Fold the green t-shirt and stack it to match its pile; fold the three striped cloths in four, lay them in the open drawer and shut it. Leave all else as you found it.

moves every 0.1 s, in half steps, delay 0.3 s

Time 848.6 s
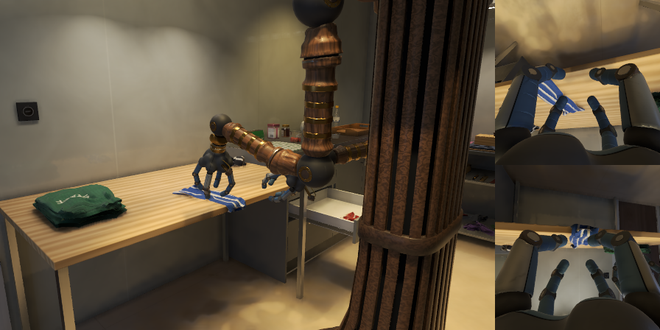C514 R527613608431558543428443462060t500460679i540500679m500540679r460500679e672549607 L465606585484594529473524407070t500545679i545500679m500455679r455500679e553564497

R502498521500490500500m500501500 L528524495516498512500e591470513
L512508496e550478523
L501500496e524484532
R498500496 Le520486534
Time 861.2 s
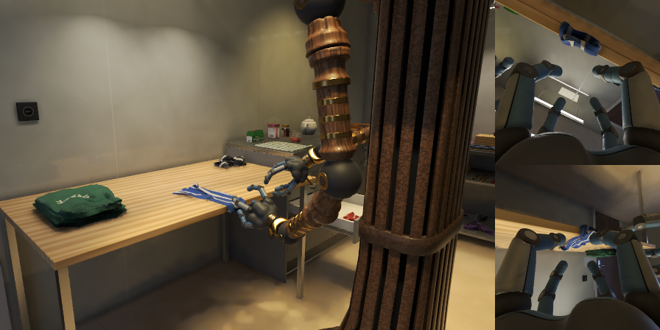C514 R529614629423562517442444440070t500456679i545500679m500545679r455500679e678531632 L498623596444486582460591488084t500552679i552500679m500448679r448500679e559562464

L501524491487494511500
L501520491490494510500
L500518493490494510500
L497516493489494509500
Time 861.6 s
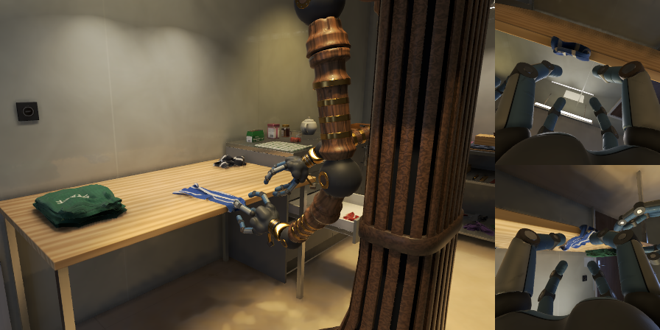C514 R529614629423561517442444440070t500456679i545500679m500545679r455500679e678531632 L498629595441488580452584477084t500552679i552500679m500448679r448500679e560563469

L500514493491496509500
L500514493493496507500
L500512493493496507500
L502510494494498505500
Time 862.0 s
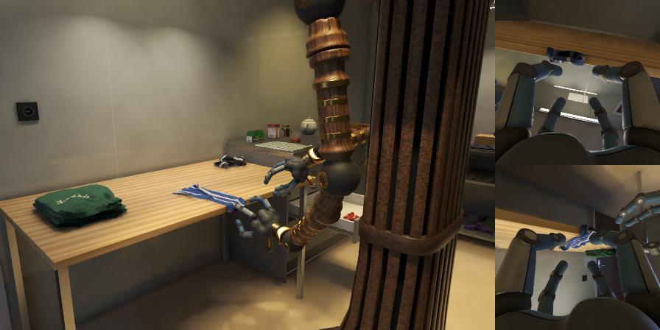C514 R529614629423561517442444440070t500456679i545500679m500545679r455500679e678531632 L498633593439490578446578468084t500552679i552500679m500448679r448500679e560563471

L499510494494498505500
L499508494495498504500e507500507
L499504494496498502500
L501504496498498503500
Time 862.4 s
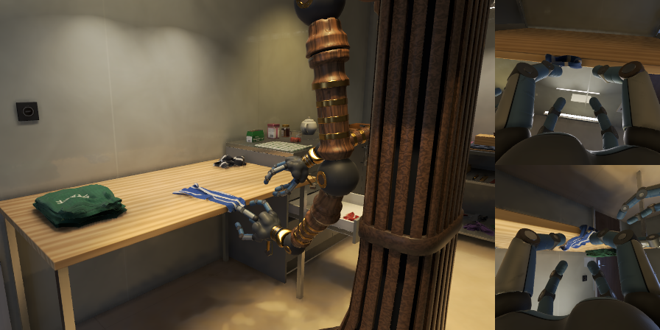C514 R529614629423561517442444440070t500456679i545500679m500545679r455500679e678531632 L498636592437491577443574463084t500552679i552500679m500448679r448500679e560563473

L500502497498498503500
hold
hold
hold
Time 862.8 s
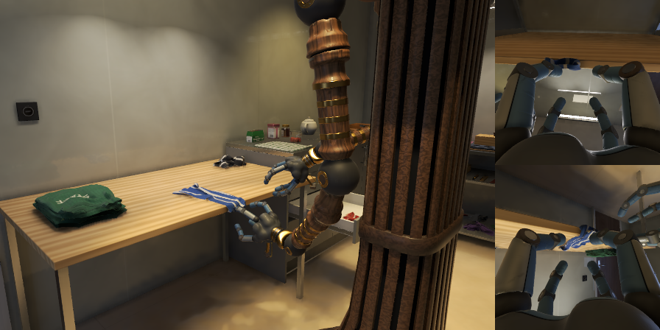C514 R529614629423561517442444440070t500456679i545500679m500545679r455500679e678531632 L498638592436491577442571460084t500552679i552500679m500448679r448500679e561563474

L495500514502498501500t500501500m500499500r499500500
L488502531502494501500t500502500i501500500
L482500539502494501500
L483500537502494501500i502500499m500498499r498500499
L486500537503494502500
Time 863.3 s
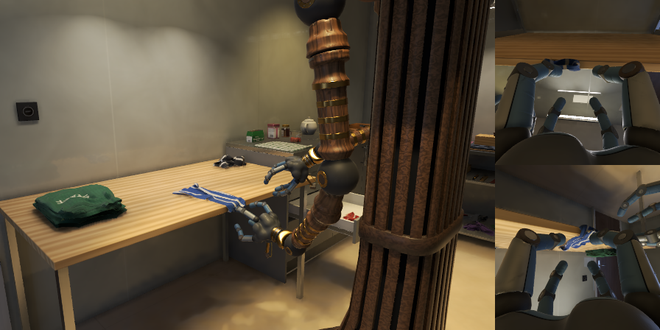C514 R529614629423561517442444440070t500456679i545500679m500545679r455500679e678531632 L498638593436491576442570459084t500552679i552500679m500448679r448500679e560563476

L487502535502494501500t500501500i502500500
L486502534502494501500m500499500
L485500531502494501500
L491498520
